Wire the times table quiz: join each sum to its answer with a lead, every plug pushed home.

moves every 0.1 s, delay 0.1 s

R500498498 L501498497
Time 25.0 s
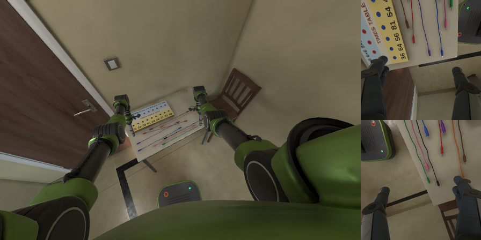C558 R537709388500600500479500598126t500425646i512574647m488574647e543623324 L408706364500600500521500402126t500575645i512426647m488426647e424618303

hold
R500498498
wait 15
R499500497501500500500t500501500i500499500m500499500 L500499498501500500500t500499500i500501500m500501500
R489506497505501500500t500509500i500491500m500491500 L498501501504501501500t500491500i500509500m500509500
R477514494510502500500t500512500i500488500m500488500 L495504503508502502500t500488500i500512500m500512500
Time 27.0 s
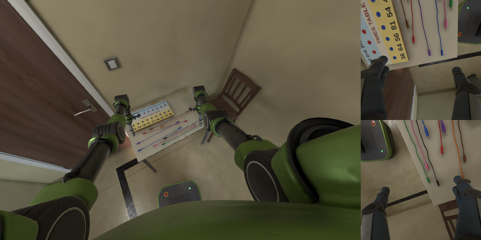C558 R537709388500600500479500598126t500425646i512573647m488573647e543623324 L408706364500600500521500402126t500575645i512426647m488426647e425618303

R464525482512503500500t500511499i500489499m500489499 L493512497510505502500t500489500i500511500m500511500
R455533467511505500500t500510499i500490499m500490499 L492521488509507501500t500489500i500511500m500511500
R453537451507506500500t500511500i500489500m500489500 L493526477507509500500t500489500i500511500m500511500
R455537440504507500500t500512500i500488500m500488500 L495528469505510500500t500489500i500511500m500511500
R460536433502507500500t500512500i500488499m500488499 L497528464503510500500t500489500i500511500m500511500
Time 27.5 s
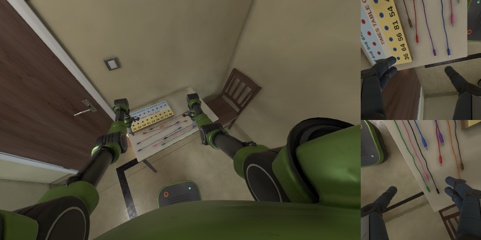C558 R522720378501599513485487598091t500445645i512554647m488554647e538639305 L406713362499599511513511401092t500555646i512446647m488446647e426631291

R464534429502507500500t500512495i500488494m500488494 L498528461502510500500t500489497i500511496m500511496
R468532427503508500500t500512489i500487488m500487488 L499526460501509500500t500489492i500511491m500511491
R472530425503508501500t500513485i500487486m500487486 L500524458501509500500t500488486i500513485m500513485
R476527423504509501500t500511489i500489490m500489490 L501522457501509500500t500489487i500511488m500511488
R481523420503509502500t500511494i500490495m500490495 L502521456500509500500t500489492i500511493m500511493
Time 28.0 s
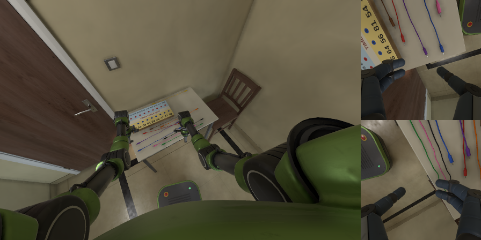C558 R509733354503599516494484599053t500463635i512534635m488534635e538650285 L405723349501599513501513401057t500538638i512464638m488464638e428641279

R487519418503510502500t500510498i500491499m500491499 L503519455500509500500t500489496i500510497m500510497
R492515417502510503500t500506500i500495500m500495500 L504517454500509500500t500491498i500506499m500506499
R498510416501510503500t500505500i500495500m500495500 L504514454500509501500i500505500m500505500
R504505416500510503500t500506497i500495498m500495498 L505512453500509501500i500502499m500502499
R510500417499511502500t500502500i500498500m500498500 L505510453500509501500t500490495i500508497m500508497
